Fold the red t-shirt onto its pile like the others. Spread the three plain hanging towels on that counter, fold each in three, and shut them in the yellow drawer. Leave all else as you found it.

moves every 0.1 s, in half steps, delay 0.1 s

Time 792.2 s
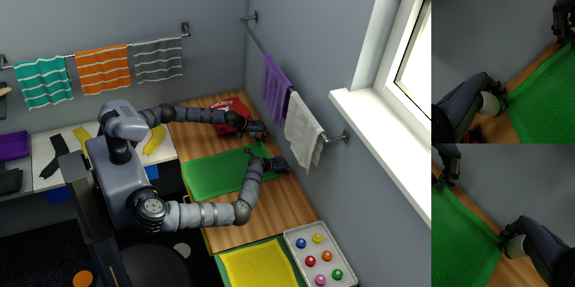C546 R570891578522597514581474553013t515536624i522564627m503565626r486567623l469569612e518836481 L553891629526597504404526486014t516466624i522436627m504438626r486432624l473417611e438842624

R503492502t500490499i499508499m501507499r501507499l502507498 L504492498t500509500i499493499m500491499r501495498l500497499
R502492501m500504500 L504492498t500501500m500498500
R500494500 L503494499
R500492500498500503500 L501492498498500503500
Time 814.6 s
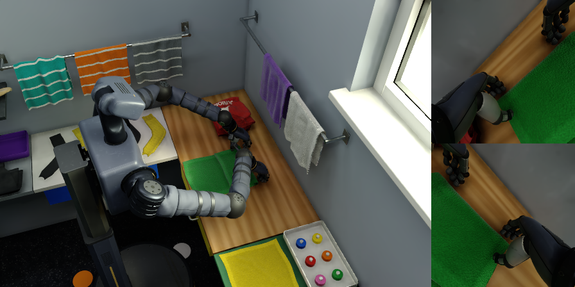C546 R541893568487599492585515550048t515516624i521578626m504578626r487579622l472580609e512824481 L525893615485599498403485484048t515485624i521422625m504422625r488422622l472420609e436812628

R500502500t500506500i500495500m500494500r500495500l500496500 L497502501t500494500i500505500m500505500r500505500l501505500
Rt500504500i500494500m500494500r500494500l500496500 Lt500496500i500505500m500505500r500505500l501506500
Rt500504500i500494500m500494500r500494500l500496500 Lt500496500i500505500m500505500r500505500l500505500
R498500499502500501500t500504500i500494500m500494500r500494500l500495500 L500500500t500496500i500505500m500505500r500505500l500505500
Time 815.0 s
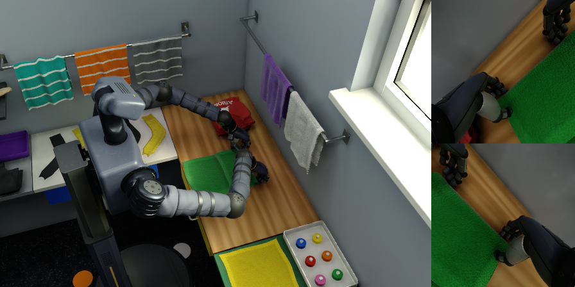C546 R541894568487599492585515550034t515522624i521572626m504571626r487572622l472575609e512824481 L525894615485599498403485484035t515478624i521428626m504428625r488428622l473427609e435812628

R498502499t500504500i500494500m500494500r500494500l500495500 L500502500t500496500i500505500m500505500r500505500l500505500
Rt500504500i500494500m500494500r500494500l500495500 Lt500496500i500506500m500505500r500505500l500505500
Rt500504500i500494500m500494500r500494500l500495500 Lt499496500i500506500m500505500r500505500l500505500
R499500502t500505500i500494500m500494500r500494500l500495500 Lt499495500i500506500m500505500r500505500l500505500
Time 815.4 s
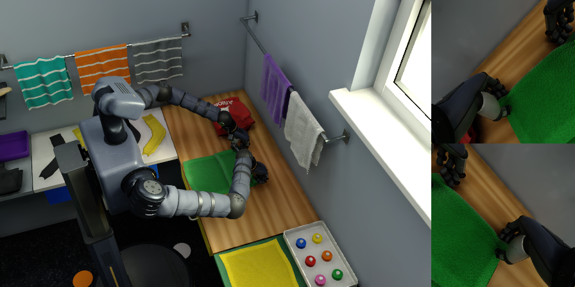C546 R540894568487599493585515550021t515527625i521564626m504563626r487564622l472569609e512825481 L525894615485599498403485484024t516474624i521435626m504435625r488435622l472434609e436812628

R499502502t500505500i500494500m500494500r500494500l500494500 L500502500t500495500i500506500m500505500r500505500l500505500
Rt500505500i500493500m500494500r500494500l500494500 Lt500495500i500506500m500505500r500505500l500505500
Rt500506500i500493500m500493499r500494500l500494500 L498502499499500502500t500495500i500506500m500505500r500505500l500505500
Rt500506500i500493499m500493499r500494499l501494500 Lt500494500i500507500m500505500r500505500l500505500
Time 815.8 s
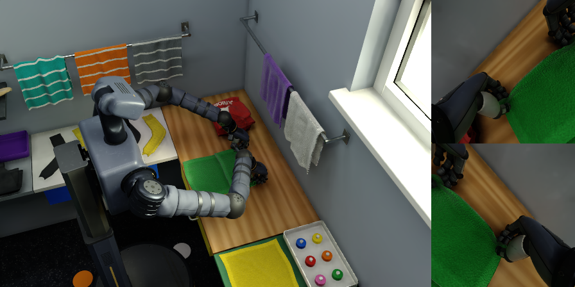C546 R540894568487599493585515550009t515532625i521557626m504556626r487557622l472562609e512825481 L525894615485599498403485484012t515469625i521442626m504441625r488441622l472440609e436812628

R498502499t500507499i500492498m500493499r500494499l501494500 Lt500493499i500507499m500505499r500506500l500505500
Rt500508499m500494499r500494500l500494500 L500502500t500492499i500508498m500506499r500506500l500505500
Rt500511497i499494498m500496498l500493500 Lt500497499m500505500r500506500l501505500
Rt502527489i498486494m501492495 Li499504499m500505500r500505500l501505500
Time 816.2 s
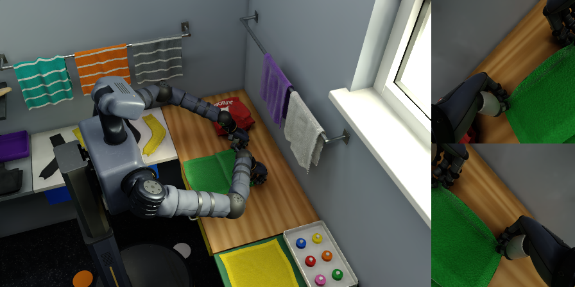C546 R540894568487599493585515550002t515534626i522551626m504551627r487549622l472554610e512825481 L525894615484599498403484484004t515466625i522447626m504447625r487448622l472447609e436812628

Rt505541480i497478490m501488493 Lm500505500
Rt505543476i497476488m501486492 Lt500488497i499507498m500502499
Rt505542477i497476488 Lt503472490i498515494m501505496
Ri497476488 Lt505459480i497523489m501509494
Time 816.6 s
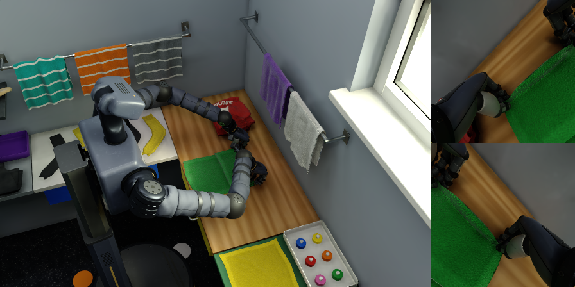C546 R540894568487599493585515550000t516537625i522551626m503549626r487547622l472549610e512825481 L525894615484599498403484484003t515467625i521448626m504450626r487453622l473451609e436812628

Lt506457477i498525488m501511494
hold
Lm500511494
hold
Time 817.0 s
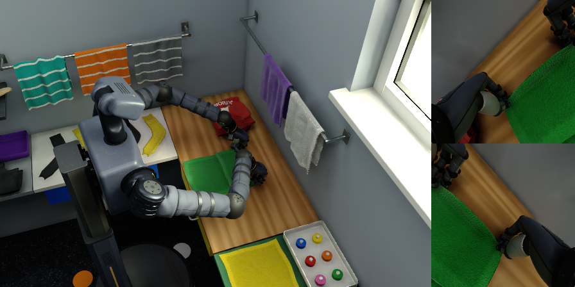C546 R540894568487599493585515550000t516537625i521551626m505550626r487547622l472549610e512825481 L525894615484599498403484484000t516464625i522449626m506449626r487453622l473452609e436812628

hold
R500496500501498498500 L500496500499500497500t505458477e497492505
R498490499502498497500e507490493 L498490499500500493500e491488513
R497484498503500495500 L496482499501500491500
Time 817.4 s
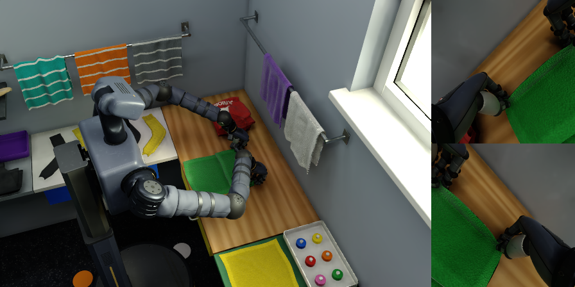C546 R540894568488599493585514551000t516537625i521551626m505550626r487547622l472549610e512825481 L524894615486599497402485484000t516464625i522449626m505450625r487453622l473452609e435811628

R494478498505500493500 L494478498501500491500
R489474495505500493500 L491474496501500491500
R487472494506500492500 L486472495501500491500
R485468494505500489500 L482468495501500488500
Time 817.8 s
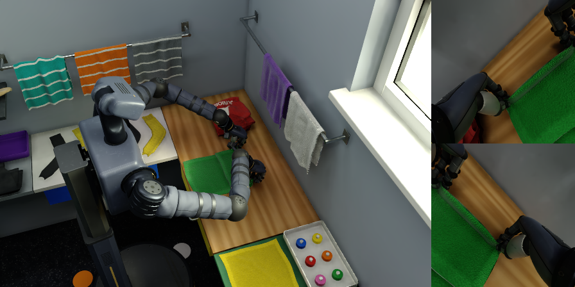C546 R539889567493600496586508551000t516537625i521551626m505550626r487547622l472549610e514823477 L523889615493600499402492484000t516464625i522449626m505450625r487453622l473452609e431809632

R478466493505500489500 L478464493502500487500
R472462491508500488500 L471462492503500485500
R467460487510500485500 L464462490504500483500
R460464487509500484500 L459464486502500482500
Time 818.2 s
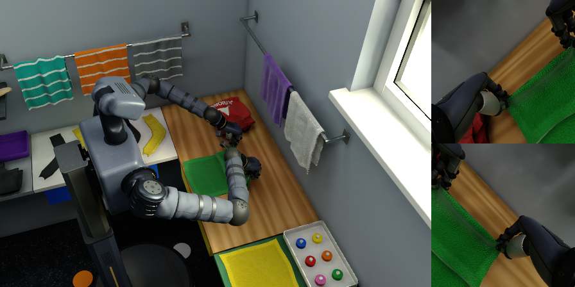C546 R534881566502600502586497551000t516537625i521551626m505550626r487547622l472549610e515822472 L518881613503600501401503483000t516463625i522448626m505450625r487453622l473452609e422807637

R457468485509500484500e504498481 L457466485502500482500
R454474483509500484500 L452474484502502482500
R451478483509500484500 L451478483502502482500
R448482484510500485500 L449482482502502482500e440502510
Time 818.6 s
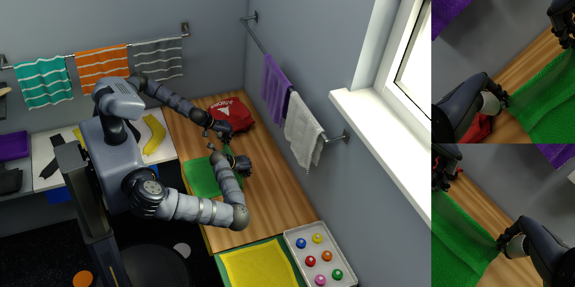C546 R524874562515599509585483550000t516537625i521551626m506550626r487547622l472549610e516823467 L508874610517598503403518484000t516463625i522448626m505450625r487453622l473452609e409808641

R449484482509500487500 L448484484501502484500
R454488483505500489500 L454488486502502487500
R461492486504500491500 L463492487501500488500
R477496494503500495500 L478496493500500493500
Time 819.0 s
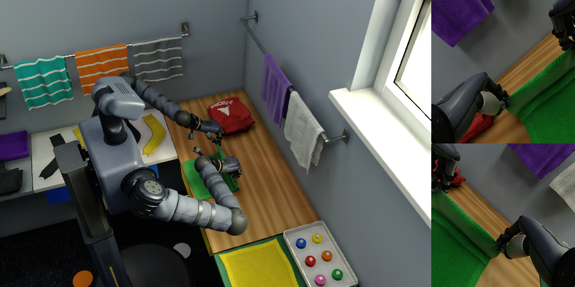C546 R514870559524596515582471549000t516537625i521551626m506550626r487547622l472549610e514826465 L498870607529596504406530486000t516463625i522448626m505450625r487453622l473452609e396809643

R494500498501500498500
hold
hold
hold
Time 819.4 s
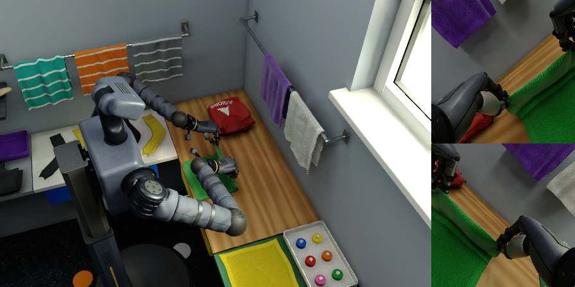C546 R512870558526595516582470549000t516537625i521551626m506550626r487547622l472549610e513827465 L497870606531595504406531486000t516463625i522448626m505450625r487453622l473452609e393809642

hold
L498500499
hold
L499500502
L499500502
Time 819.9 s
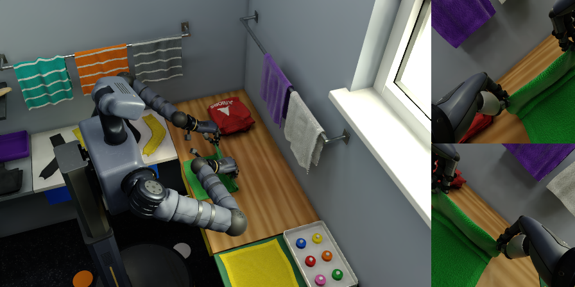C546 R512870558526595516582470549000t516537625i521551626m506550626r487547622l472549610e513827465 L496870606531595504406531486000t516463625i522448626m505450625r487453622l473452609e393809642

hold
hold
hold
R485500494502500497500e499500504 L485500494502500497500
R468502490503500492500 L469502489502502494500
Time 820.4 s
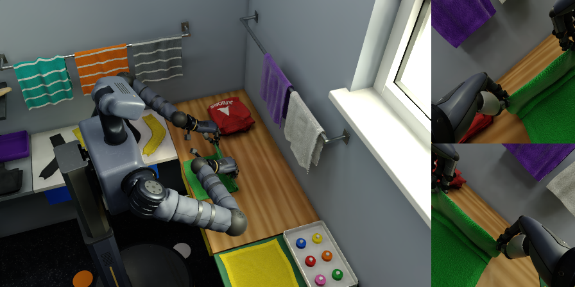C546 R512870558526595516582469548000t516537625i521551626m506550626r487547622l472549610e513827465 L496870606531595504406532486000t516463625i522448626m505450625r487453622l473452609e393809643

R457502488505500489500 L459506486501502491500
R452506484508500488500 L452508484502502487500
R449512482506500487500 L449510482503502485500
R446514483507500486500e481528514 L449514482503502485500
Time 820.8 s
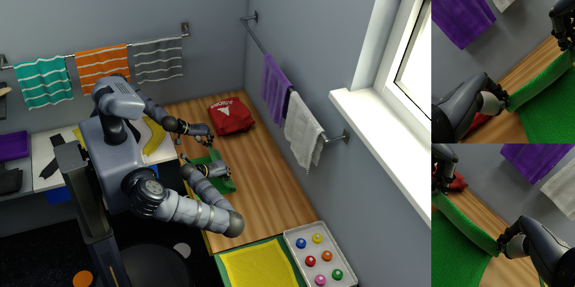C546 R503871555534592520579461547000t516537625i521551626m506550626r487547622l472549610e511831465 L487871603539592505409540488000t516462625i522447626m505450625r487453622l473452609e384811642

R445522482507500486500e479528513 L446522483503502485500
R446530480507500486500e474532509 L446528483501502484500
R449536482510498485500 L449536482501502484500
R454540486510498485500 L452540484502502482500
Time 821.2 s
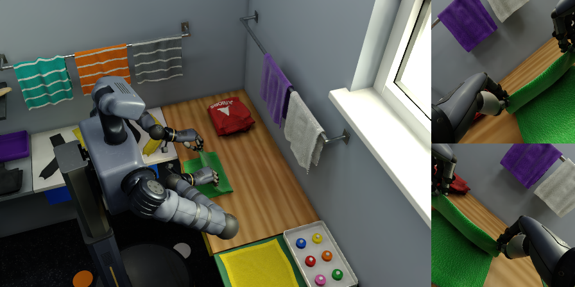C546 R491876551544586526574449544000t516537625i521551626m506550626r487547622l472549610e506838468 L475877599550586506414550489000t516462624i522447626m505450625r487453622l473452609e374812640

R460538487508498488500e466540496 L460538487503502485500e487514491
R467536487505498489500e462540484 L469534489502502487500i496527487
R475532490504498491500e461538478 L477530491501502488500
R478528493506498492500e464534478 L478528493501502491500
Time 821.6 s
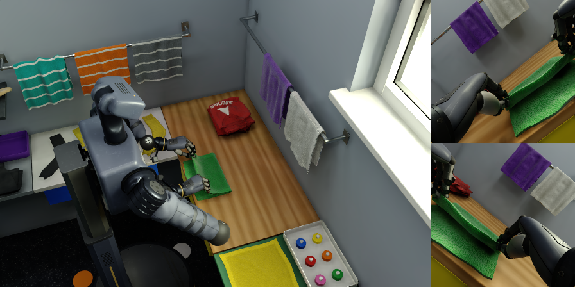C546 R483884549551580531568440543000t516537625i521551626m506550626r487547622l472549610e498846466 L467884596559580507420560491000t516462624i522447626m505450625r487453622l473452609e371816638

R483524493505498493500e470526480 L483524493502502494500
R489520495503498495500e479518485 L488520497502502494500
R495512497e488510492 L494512498
R498504499501500498500
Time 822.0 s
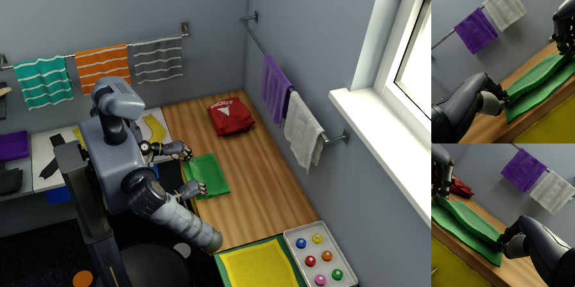C546 R480889548554577534565436541000t516537625i521551626m506550626r487547622l472549610e492852462 L464889595564577507423564493000t516462624i522447626m505450625r487453622l473452609e370819636

hold
hold
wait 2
R495502497501500498500 L494502498499500497500
R489504495e482512490 L486504495499500494500
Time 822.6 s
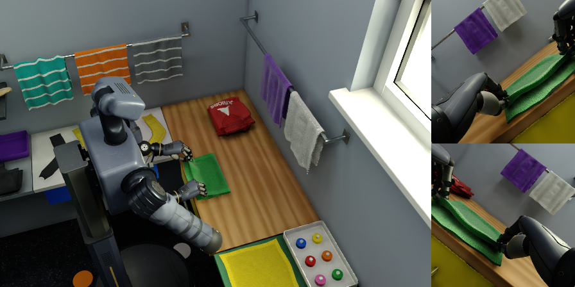C546 R480889548555576535564435541000t516537625i521551626m506550626r487547622l472549610e491853462 L464889595564577507423564493000t516462624i522447626m505450625r487453622l473452609e370820636

R486506495502500497500e476516486 L485506494499500494500
R487506494502500497500e479514488 L486504495501500496500
R493504495 L492502497
hold
